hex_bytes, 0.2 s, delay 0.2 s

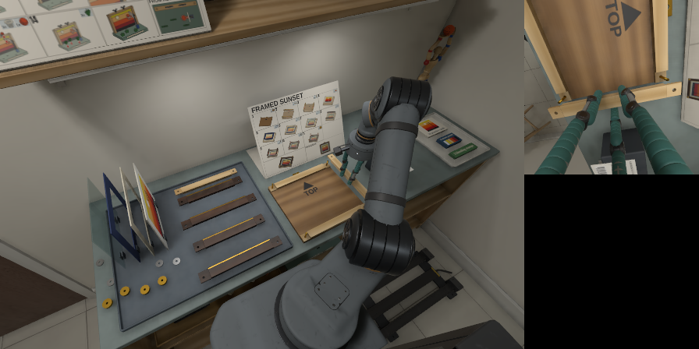R 338 756 619, 0 100 0, -84 0 54, 38. Base. Head -26 50. Camera 826, 0 77 64, 100 0 0

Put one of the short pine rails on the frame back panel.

80B808845800800800C89800800800800800
